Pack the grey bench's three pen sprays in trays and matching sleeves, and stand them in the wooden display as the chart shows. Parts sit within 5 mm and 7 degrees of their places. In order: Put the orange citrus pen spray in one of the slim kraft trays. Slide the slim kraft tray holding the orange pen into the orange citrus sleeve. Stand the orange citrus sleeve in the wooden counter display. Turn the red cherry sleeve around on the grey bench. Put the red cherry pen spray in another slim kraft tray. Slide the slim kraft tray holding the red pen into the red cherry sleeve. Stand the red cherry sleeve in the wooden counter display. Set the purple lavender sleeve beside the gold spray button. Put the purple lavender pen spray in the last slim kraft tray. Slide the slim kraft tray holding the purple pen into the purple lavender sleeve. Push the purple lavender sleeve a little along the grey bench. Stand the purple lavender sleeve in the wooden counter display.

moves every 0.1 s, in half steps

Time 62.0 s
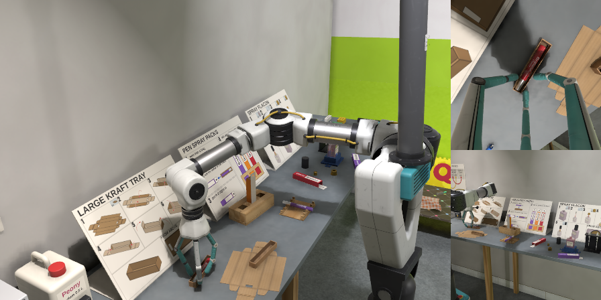C523 R473699491500600500592500462039t500474699i522513700m478513699e540607547

R500512498t500503500i497498500m502499500
Ri496498500m504498500
Rt500504501i497499501m503498501
Rt500501500i498499500m501499500
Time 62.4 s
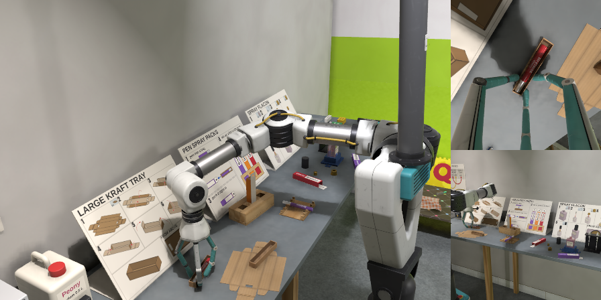C523 R473700491500600500592499462034t500476700i519511699m480512699e539608547

Rt500503499i496497499m503498499
Rt500506498i494496498m505497498
hold
Rm504497499
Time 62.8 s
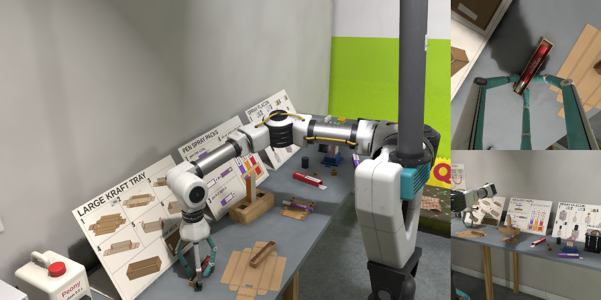C523 R473701491500600500592500462028t500478699i515511699m483511699e539608547

Ri498496499
R502494498i499496499m501496500
R504474500
R511452507500498500500
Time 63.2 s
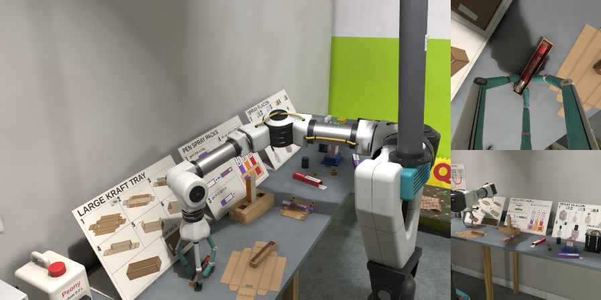C523 R473699491500600500592500462028t500478699i516511699m483511699e540607547

R540444529500492500500
R572450556500484500500
R598464580500480500500
R611476592500478500500
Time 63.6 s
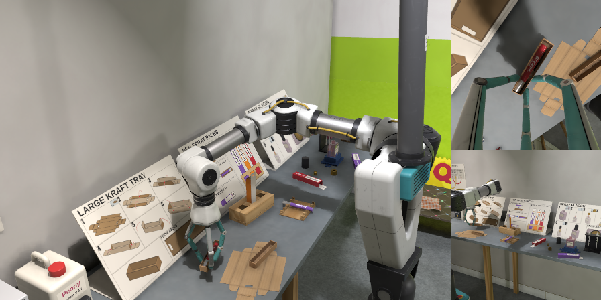C523 R483691500500600500595500469028t500478699i516511699m483511699e547600560

R615486594500478498500
R617488594500478498500e598482601
R617490592500476498500e606484595
R615488592500476498500i500495499m501496499e613484588
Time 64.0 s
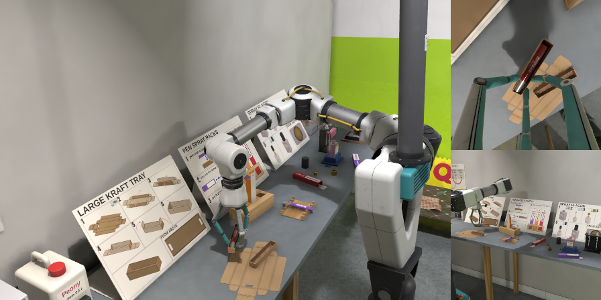C523 R503689517499600500598501482028t500478699i516511699m483511699e565596579

R615490592500476498500
R613488594500478498500
R615490592500478496500
R615490592500478496500
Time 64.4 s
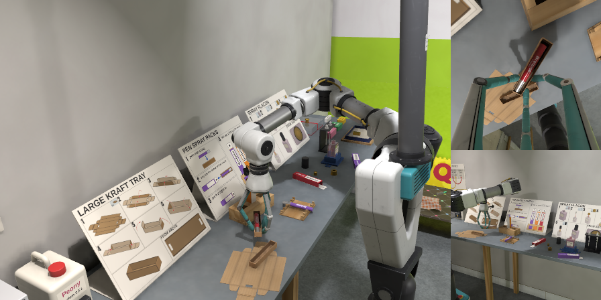C523 R523687534499600499600501496028t500477699i516510699m483510699e588595593

R615492592500476498500e650502549
R615494592502476498500e661504542
R615498592502476498500e664510530
R615500592500478498500e667516516
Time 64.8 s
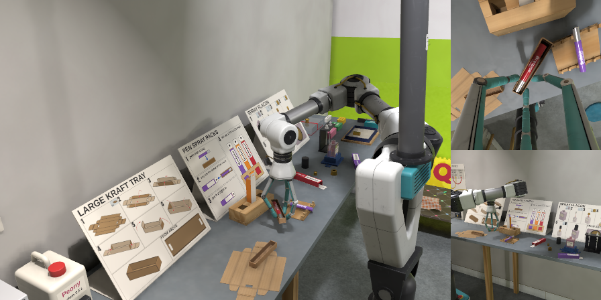C523 R544686551499600499599501511028t500477699i516510699m483510699e615596601

R613504592500478498500
R613504592500478498500
R615506592500476498500
R615506592500476498500
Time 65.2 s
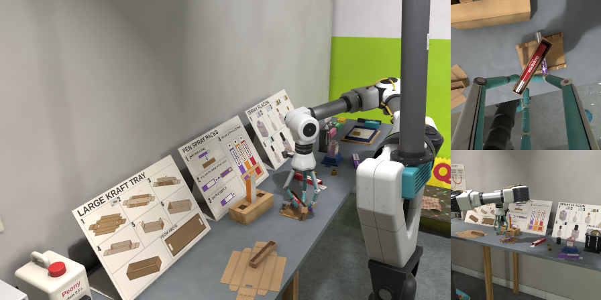C523 R564688568500600499597501524028t500477699i516510699m483510699e645601600

R615504592502476498500
R613504592502478498500
R613504592502478498500
R613506592500478498500
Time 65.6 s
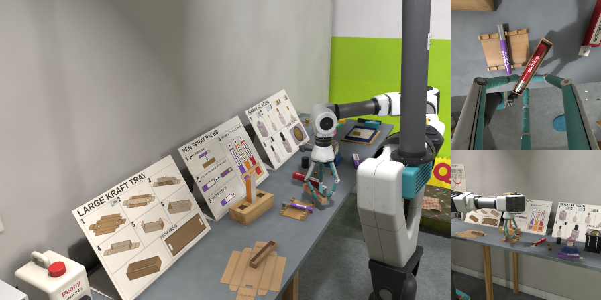C523 R584689585500600499593500538028t500477699i516510699m483510699e672608591

R611506590500476500500
R605504585500478500500
R588504570502482498500e567526445
R566502552502486498500e543522461
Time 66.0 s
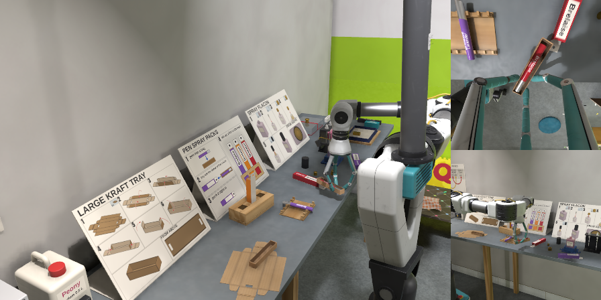C523 R603690601500600498587501549028t500477699i516510699m483510699e689613580

R536500529
hold
hold
hold
